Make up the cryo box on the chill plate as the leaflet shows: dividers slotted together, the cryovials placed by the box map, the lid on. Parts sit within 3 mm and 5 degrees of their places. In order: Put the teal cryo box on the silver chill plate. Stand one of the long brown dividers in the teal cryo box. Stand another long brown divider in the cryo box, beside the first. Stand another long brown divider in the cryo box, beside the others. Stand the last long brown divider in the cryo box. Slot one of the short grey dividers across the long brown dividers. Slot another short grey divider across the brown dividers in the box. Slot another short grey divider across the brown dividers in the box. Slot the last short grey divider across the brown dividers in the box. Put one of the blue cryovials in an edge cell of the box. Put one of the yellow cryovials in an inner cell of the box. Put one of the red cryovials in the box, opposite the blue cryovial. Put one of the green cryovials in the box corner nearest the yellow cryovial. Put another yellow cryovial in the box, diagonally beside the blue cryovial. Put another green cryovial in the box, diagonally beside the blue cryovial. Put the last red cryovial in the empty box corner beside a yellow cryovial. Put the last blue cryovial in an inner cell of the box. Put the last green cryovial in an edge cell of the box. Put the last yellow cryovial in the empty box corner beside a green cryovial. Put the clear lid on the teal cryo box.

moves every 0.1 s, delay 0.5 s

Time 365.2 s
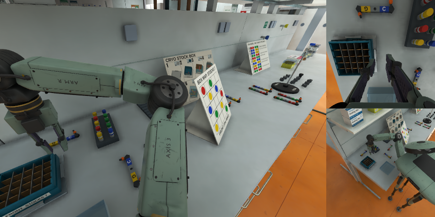C535 R418585321499600500583501555028e507549326

R527506531e519494491
R518509520e513495493
R509508510500501500500
R503506504
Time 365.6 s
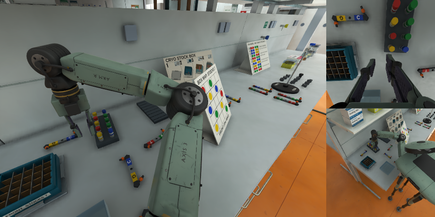C535 R433585338499600499585501552028e520553325

hold
hold
hold
hold
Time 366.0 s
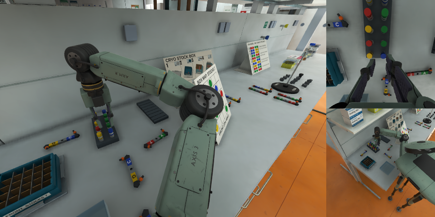C535 R444588350500600500586500551028e526552322

R500511500501500499500
R500522500
R500524501
R500518501
